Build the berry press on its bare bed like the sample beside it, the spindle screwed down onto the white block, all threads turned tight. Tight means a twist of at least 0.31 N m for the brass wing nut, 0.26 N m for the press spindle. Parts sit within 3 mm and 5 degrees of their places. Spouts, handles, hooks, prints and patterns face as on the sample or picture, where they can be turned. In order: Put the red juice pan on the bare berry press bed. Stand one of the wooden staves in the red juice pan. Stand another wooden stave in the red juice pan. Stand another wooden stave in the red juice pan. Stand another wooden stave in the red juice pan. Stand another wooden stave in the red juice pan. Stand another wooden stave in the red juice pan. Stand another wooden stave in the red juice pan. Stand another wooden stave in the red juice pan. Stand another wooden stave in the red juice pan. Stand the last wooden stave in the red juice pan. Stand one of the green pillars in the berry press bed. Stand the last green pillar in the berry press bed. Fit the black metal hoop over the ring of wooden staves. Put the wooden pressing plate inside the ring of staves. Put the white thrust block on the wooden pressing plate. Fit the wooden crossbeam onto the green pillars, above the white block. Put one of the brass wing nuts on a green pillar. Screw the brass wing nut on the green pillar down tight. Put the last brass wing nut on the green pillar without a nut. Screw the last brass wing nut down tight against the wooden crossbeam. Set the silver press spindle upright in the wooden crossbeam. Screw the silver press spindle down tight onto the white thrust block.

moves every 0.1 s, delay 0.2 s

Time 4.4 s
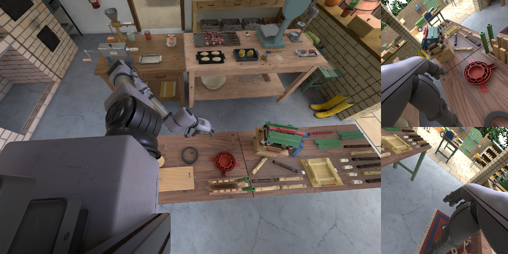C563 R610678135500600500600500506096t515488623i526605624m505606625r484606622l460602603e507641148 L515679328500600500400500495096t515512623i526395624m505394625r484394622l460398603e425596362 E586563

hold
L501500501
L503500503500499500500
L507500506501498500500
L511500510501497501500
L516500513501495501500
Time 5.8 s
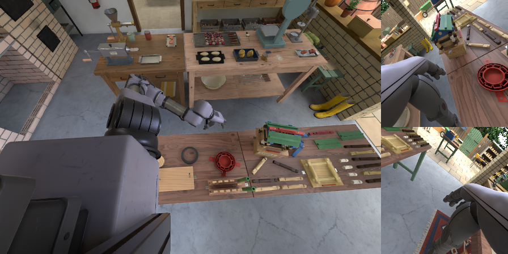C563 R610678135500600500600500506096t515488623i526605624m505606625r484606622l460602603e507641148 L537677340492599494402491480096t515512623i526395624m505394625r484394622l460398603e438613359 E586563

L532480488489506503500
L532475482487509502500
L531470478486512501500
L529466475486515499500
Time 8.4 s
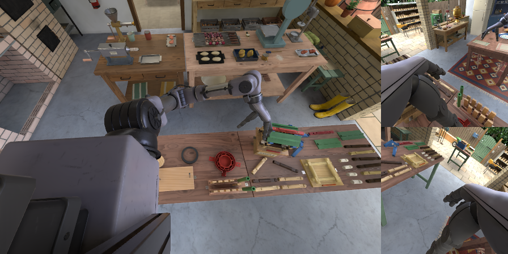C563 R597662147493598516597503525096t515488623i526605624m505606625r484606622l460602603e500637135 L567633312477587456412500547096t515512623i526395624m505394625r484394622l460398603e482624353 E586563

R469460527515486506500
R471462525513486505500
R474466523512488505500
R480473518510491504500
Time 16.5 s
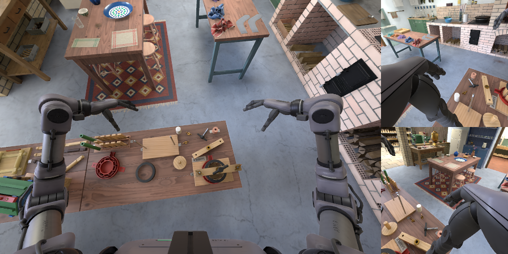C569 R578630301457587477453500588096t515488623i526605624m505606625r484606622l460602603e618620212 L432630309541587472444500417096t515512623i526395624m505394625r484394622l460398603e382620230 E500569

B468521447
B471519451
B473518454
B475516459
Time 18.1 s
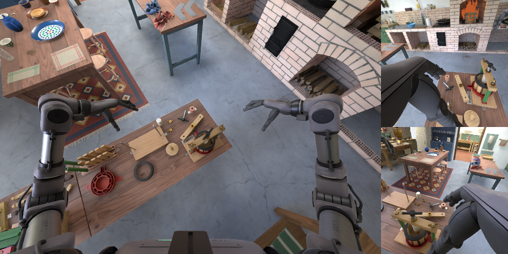C569 R573627311458587475449500586096t515488623i526605624m505606625r484606622l460602603e618617228 L427627311542587475448500414096t515512623i526395624m505394625r484394622l460398603e381617229 E500569

Lr500504501
Lr502523499l503512505
Lr505557480l509542503
Lr504559455l513562480
Lr502538450l509548455
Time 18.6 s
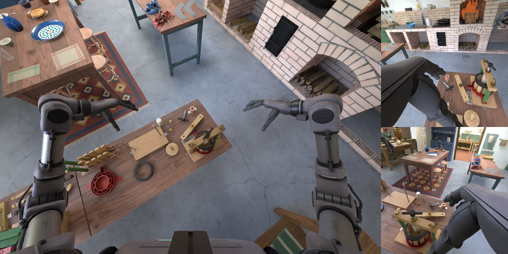C569 R573627311458587475449500586096t515488623i526605624m505606625r484606622l460602603e618617228 L427627311542587475448500414096t515512623i526395624m505394625r485410622l462405607e381617229 E500569

Ll504521456
hold
Lr500500494l500500492
L498502499t500498501i500502501m500502500l500500497
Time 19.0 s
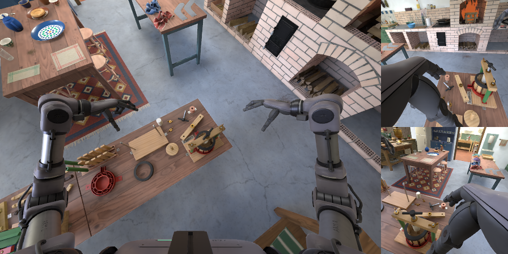C569 R573627311458587475449500586096t515488623i526605624m505606625r484606622l460602603e618617228 L427627311542587475448500414096t515512623i526395624m505394625r489460571l473463564e381617229 E500569

L491507498499498501500t500494501i499505501m500506500
L481514495499494502500t500491501i499509501m500509500
L469523492498490504500t500490501i499510500m500511500
L461530489497487505500t500490500i499510500m500511500
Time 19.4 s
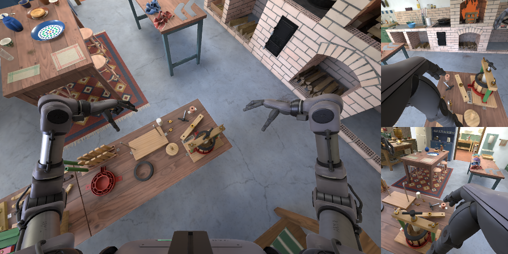C569 R573627311458587475449500586096t515488623i526605624m505606625r484606622l460602603e618617228 L425629310542587475450499413095t515508624i525399626m505398625r489460566l473462560e377614225 E500569

L455536488496485505500t500490500i499510500m500511500
L452537488496484506500t500489500i499510500m500511500
L451538488496484507500t500489500i499511500m500511500
L451538487496484507500t500497500i500499500m500501500
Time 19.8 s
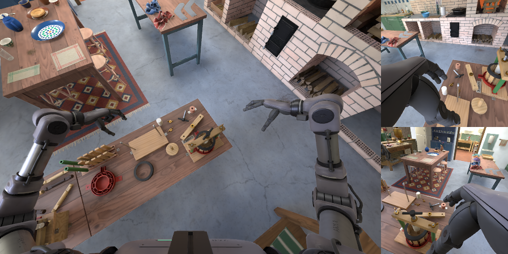C569 R573627310458587475449500586096t515488623i526605624m505606625r484606622l460602603e618617228 L407643306540589479469492405069t515495624i524412626m505412625r489460566l473462560e366600211 E500569

L452538487496484506500t500486499i500505500m500506499r500500498l500500499
L452539485496483506500t499500500i500502500m500502500r500499500l500500499
L455539481496483507500t500498500m500505500l500500501
L457539477496484507500t500496500i500503500r500500501l500500501
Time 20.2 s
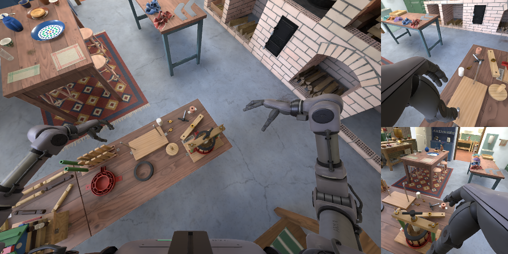C569 R573627311458587475449500586096t515488623i526605624m505606625r484606622l460602603e618617228 L385659300537591483494484402050t515484624i524418626m505419625r489460565l473462559e362590205 E500569

L460539473496484507500t502479496i499509498m500509498r500500498l500500498
L462541467496483507500t500499500i500502500m500501500r500501500l500500499
L466540463496484507500t500506500i500499500
L470539461496484507500m500496501r500500501l500500501
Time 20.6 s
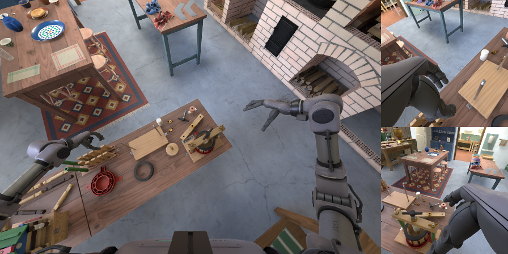C569 R573627311458587475449500586096t515488623i526605624m505606625r484606622l460602603e618617228 L367677290532594485520478404032t516473623i523426625m505426624r489460565l473462558e362590199 E500569

L471539460496484506500l500500501
L471539458496483506500
L471539459496483507500
L471540459496484507500
